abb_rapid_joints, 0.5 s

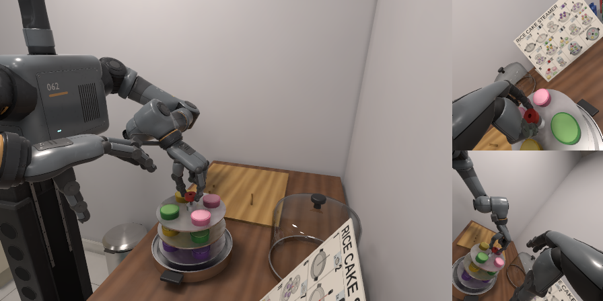R joints -8 46 35 130 109 -80 -34, 435 -290 332, 25 44 -86, 44 75 50, 96, tips 17 -13 122, 29 106 123, 6 107 125, -18 107 121. L joints 52 33 -69 124 22 -95 81, 477 -44 189, 2 1 -100, -99 13 -2, 15, tips 17 -24 123, 25 -65 125, 6 -45 63, -14 -43 57. Torso joints 762. Base. Camera 705 -627 544, -22 91 -35, 97 24 1
T_ROB_R: MoveAbsJ [-7.5,46.0,35.4,130.2,109.2,-79.9,-34.2], vmax, fine, tool0;
T_ROB_R: g_MoveTo 96.0;
T_ROB_R: Set_thumb [16.8,-12.7,121.9];
T_ROB_R: Set_index [29.1,106.0,123.5];
T_ROB_R: Set_middle [5.6,107.0,124.6];
T_ROB_R: Set_ring [-18.0,106.8,121.1];
T_ROB_L: MoveAbsJ [51.6,33.3,-68.7,123.5,22.2,-94.9,81.3], vmax, fine, tool0;
T_ROB_L: g_MoveTo 14.5;
T_ROB_L: Set_thumb [17.0,-24.0,123.4];
T_ROB_L: Set_index [25.1,-64.7,125.0];
T_ROB_L: Set_middle [5.6,-45.3,63.1];
T_ROB_L: Set_ring [-13.6,-43.2,56.7];
Set_torso [762.4];
Set_base [0.0,0.0,0.0];

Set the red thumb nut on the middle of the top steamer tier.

T_ROB_R: MoveAbsJ [-7.5,46.0,35.3,130.0,109.3,-79.9,-34.3], vmax, fine, tool0;
T_ROB_L: MoveAbsJ [50.8,33.0,-70.1,122.3,20.6,-93.5,81.6], vmax, fine, tool0;
T_ROB_L: g_MoveTo 0.5;
T_ROB_L: Set_thumb [19.1,-35.1,121.3];
T_ROB_L: Set_index [24.1,-53.7,121.9];
T_ROB_L: Set_middle [5.6,-45.3,63.0];
T_ROB_L: Set_ring [-13.5,-43.3,56.7];
Set_base [0.1,0.0,0.0];
